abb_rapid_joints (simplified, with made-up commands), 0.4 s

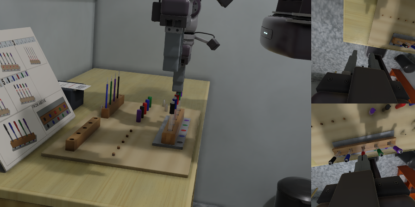R joints -32 37 30 99 1 14 31, 361 3 143, 0 0 -100, 1 -100 0, 1. L joints 25 13 29 113 0 25 -24, 345 320 256, 0 0 -100, 1 -100 0, 34. Torso joints 841. Base. Camera 256 1071 369, 15 -96 -25, -98 -17 9
T_ROB_R: MoveAbsJ [-32.3,36.7,30.4,98.7,0.9,14.0,31.1], v10, fine, tool0;
T_ROB_R: g_MoveTo 1.4;
T_ROB_L: MoveAbsJ [24.6,13.2,29.3,112.9,-0.1,24.7,-24.2], v10, fine, tool0;
T_ROB_L: g_MoveTo 33.8;
Set_torso [840.6];
Set_base [0.0,0.0,0.0];

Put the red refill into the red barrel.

T_ROB_R: MoveAbsJ [-32.2,37.0,30.4,98.4,0.8,14.2,31.0], v10, fine, tool0;
T_ROB_R: g_MoveTo 36.2;
Set_base [0.1,0.0,0.0];
